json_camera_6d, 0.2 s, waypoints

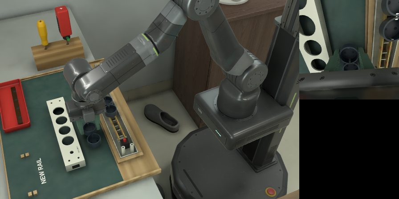R -191 90 1133, 0 70 71, 92 -27 27, 41. Camera 910, 0 -71 -71
{"arm": {"position": [-0.191, 0.090, 1.133], "rotation": [-0.382, -0.657, 0.650, 0.924, -0.268, 0.272], "gripper": 0.041}}

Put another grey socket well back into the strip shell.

{"arm": {"position": [-0.190, 0.073, 1.118], "rotation": [-0.382, -0.657, 0.650, 0.924, -0.268, 0.271], "gripper": 0.033}}
